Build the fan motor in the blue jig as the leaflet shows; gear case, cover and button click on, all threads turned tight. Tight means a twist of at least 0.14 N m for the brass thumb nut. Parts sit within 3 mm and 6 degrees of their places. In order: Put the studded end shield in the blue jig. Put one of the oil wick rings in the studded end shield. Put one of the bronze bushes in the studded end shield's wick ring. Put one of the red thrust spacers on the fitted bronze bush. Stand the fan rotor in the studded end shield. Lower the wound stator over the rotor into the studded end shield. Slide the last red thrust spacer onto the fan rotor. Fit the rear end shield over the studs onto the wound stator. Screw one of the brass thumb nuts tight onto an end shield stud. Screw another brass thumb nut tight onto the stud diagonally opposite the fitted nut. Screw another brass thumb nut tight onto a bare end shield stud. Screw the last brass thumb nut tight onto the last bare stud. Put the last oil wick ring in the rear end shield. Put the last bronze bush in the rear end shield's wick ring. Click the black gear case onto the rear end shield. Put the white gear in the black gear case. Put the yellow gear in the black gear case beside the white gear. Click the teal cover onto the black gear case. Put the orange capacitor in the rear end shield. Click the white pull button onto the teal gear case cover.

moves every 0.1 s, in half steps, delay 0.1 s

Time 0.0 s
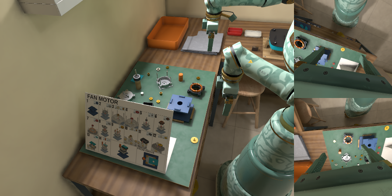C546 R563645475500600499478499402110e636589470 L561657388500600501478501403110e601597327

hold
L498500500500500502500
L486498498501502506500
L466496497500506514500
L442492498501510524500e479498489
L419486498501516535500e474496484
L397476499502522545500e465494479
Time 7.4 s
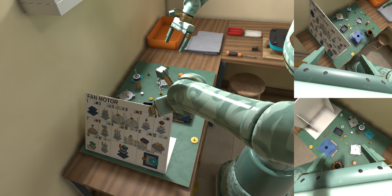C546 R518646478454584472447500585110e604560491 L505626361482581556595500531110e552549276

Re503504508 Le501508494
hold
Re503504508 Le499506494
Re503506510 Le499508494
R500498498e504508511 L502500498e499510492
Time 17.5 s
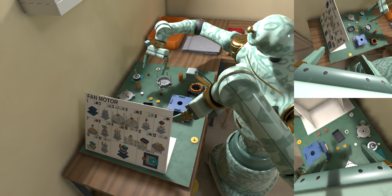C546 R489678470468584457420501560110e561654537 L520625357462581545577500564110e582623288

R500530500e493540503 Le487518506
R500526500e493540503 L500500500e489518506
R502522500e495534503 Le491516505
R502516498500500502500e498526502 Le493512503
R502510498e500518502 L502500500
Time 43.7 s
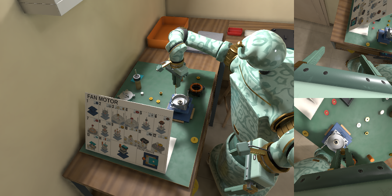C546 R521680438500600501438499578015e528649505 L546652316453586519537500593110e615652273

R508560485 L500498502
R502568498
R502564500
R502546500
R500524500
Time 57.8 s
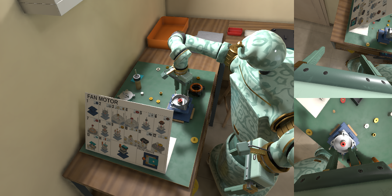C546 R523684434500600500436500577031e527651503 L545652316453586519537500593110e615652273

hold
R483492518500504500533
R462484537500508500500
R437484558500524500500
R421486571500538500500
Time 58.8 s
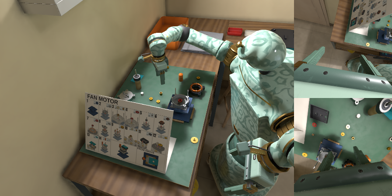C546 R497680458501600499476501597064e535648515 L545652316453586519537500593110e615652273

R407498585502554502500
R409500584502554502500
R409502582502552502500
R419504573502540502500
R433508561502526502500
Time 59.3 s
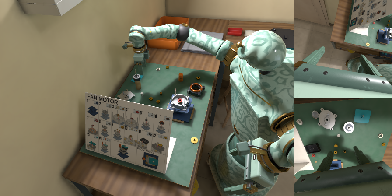C546 R471680481501600499527501596064e533646511 L545652316453586519537500593110e615652273

R458514540502514502500
R479520519
R493514505
R498504500500500500500
hold
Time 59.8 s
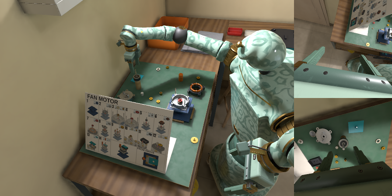C546 R463683488500600500535500594064e530647507 L545652316453586519537500593110e615652273

hold
R502500500
hold
hold
hold
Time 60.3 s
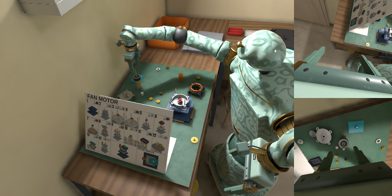C546 R463683488500600499535500594064e530647508 L545652316453586519537500593110e615652273

R500516502
R499536504e501530510
R501552504
R501558504
R501558504
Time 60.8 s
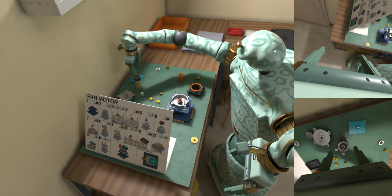C546 R463693489501600499535500594064e530654510 L545652316453586519537500593110e614652273

R502556502
R500548500
R500536500
R502518500
hold
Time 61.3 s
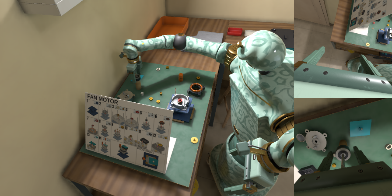C546 R463704489501600499535500594064e531660511 L545652316453586519537500593110e614652273

hold
hold
R500500500500500500460
R500500500500500500460
R500498500500500500460
R500498500500500500490
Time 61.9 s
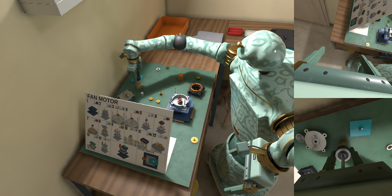C546 R463704489501600499535500594043e531660512 L545652316453586519537500593110e614652273

R500490500500500502490
R502476500500500502490
R502462500
R502454500
R500448500
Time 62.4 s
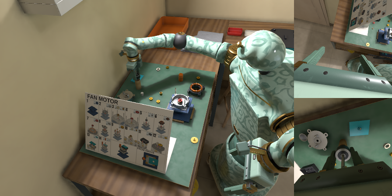C546 R463699489500600499535501594044e531658512 L545652316453586519537500593110e614652273

R502448500
R502448498
R502448498
R507448495500498500500
R516448486500496500500
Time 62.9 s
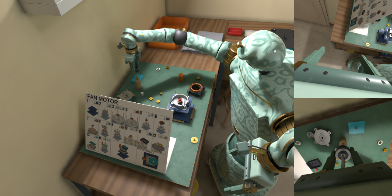C546 R463685489500600499535501594044e531649509 L545652316453586519537500593110e614652273

R537446467500486500500
R563444444500468500500
R581448429500452500500
R589454418500444498500
R593460415500440498500
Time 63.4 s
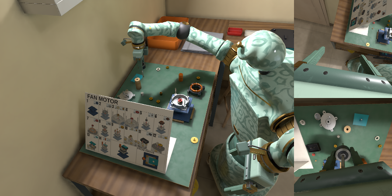C546 R477673477499600500510500600044e535644513 L545652316453586519537500593110e614652273

R593466415500438498500
R595468415498438498500
R595472415498440498500
R595474415498438500500
R596480413500438498500
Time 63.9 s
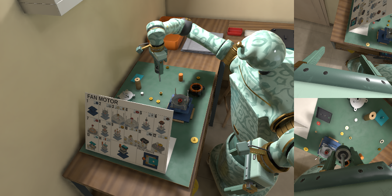C546 R501666455500600500457500590044e536638513 L545652316453586519537500593110e614652273

R593486417500444498500
R588496420500454498500
R572512436498468498500
R544530460498482498500
R521546481
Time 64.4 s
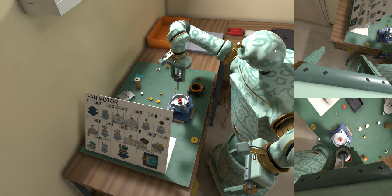C546 R522667435500600501424499566044e531637503 L545652316453586519537500593110e614652273

R507560493
R502554498
R502538500
R502518500
hold
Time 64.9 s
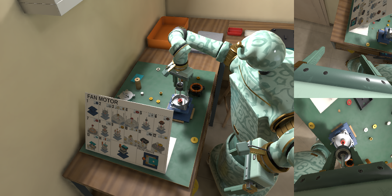C546 R523678435501600501424500565044e529645503 L545652316453586519537500593110e614652273

hold
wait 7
R500506500500500502500
R500514500
R500514500
R502510500
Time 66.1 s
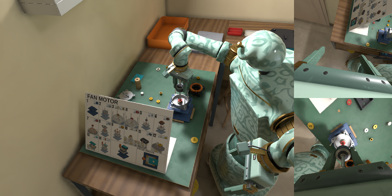C546 R523680435500600500424500565044e528647504 L545652316453586519537500593110e614652273

R502510500
R502510500
hold
hold
hold
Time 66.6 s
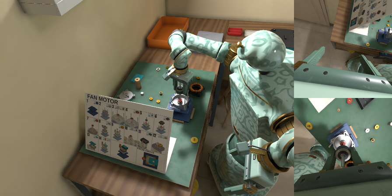C546 R523683435500600500424500565044e528649504 L545652316453586519537500593110e614652273

hold
R502508500
R502520500
R502526500
R500524500
R500526500
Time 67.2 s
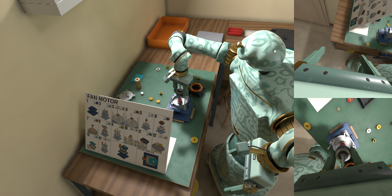C546 R523688434500600500424500565044e528651504 L545652316453586519537500593110e614652273

R502532500
R502536500
R502536500
R502530500
R502522500
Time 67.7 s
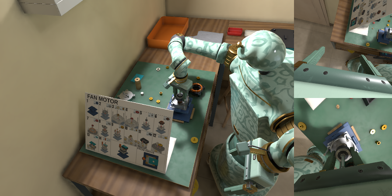C546 R523698434500600500424500565044e527657505 L545652316453586519537500593110e614652273

hold
hold
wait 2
R500502500500500500510
hold
hold
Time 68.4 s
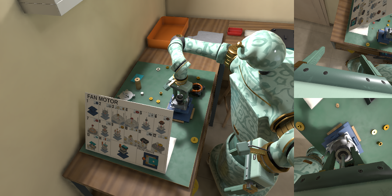C546 R523699434500600500424500565054e527658505 L545652316453586519537500593110e614652273

hold
R502496500
R502480500
R502462500
R500442500
R500428500
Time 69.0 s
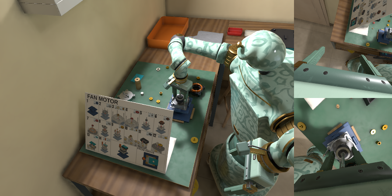C546 R523694434500600500424500565054e528654505 L545652316453586519537500593110e614652273

R502422500
R502428500
R502456500
hold
hold
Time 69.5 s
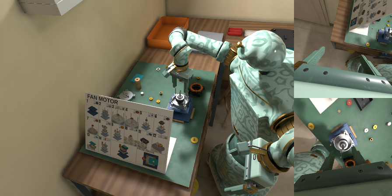C546 R523679434500600500424500565054e529645503 L545652316453586519537500593110e614652273

hold
hold
hold
R513506520500500500540
R530516543500502500540
R549534568500506500534
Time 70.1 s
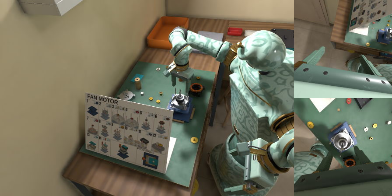C546 R526680438500600500424500565094e531647508 L545652316453586519537500593110e614652273

R559550581503518496500e540548573
R557552577510550487500
R551546566513582480500
R549540556514598474500
R547540551510598471500
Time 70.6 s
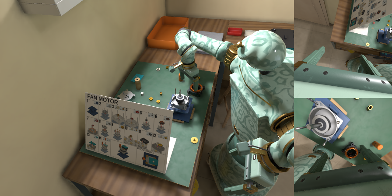C546 R538692455510599504458501591102e538656521 L545652316453586519537500593110e615652273

R547542549505600468500
R544540545500598470500
R541540540496590473500
R535540535493576479500
R523538526496546487500
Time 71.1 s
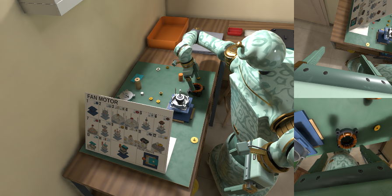C546 R549703467533593485541500591102e558668537 L545652316453586519537500593110e615652273

R512532514499518496500
R504518503
R500506500500500500500
R500500500
hold
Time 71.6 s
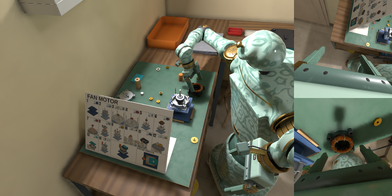C546 R551708469534591478554500584102e569667543 L545652316453586519537500593110e614652273

hold
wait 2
R500514500
R502528502
R502538502
R500538502
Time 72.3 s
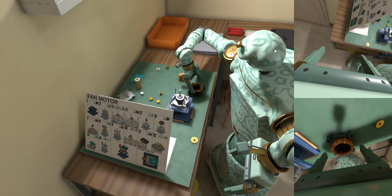C546 R551712469534591478553500584102e570667543 L545652316453586519537500593110e614652273

R500534500
R500526500
R502514500
hold
hold
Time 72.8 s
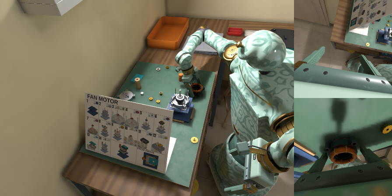C546 R551719469534591478554500584102e571669543 L545652316453586519537500593110e614652273

hold
R500498500500500500460
R500498500500500500460
R500500500500500500460
R500500500500500500490
R500488498500500500490
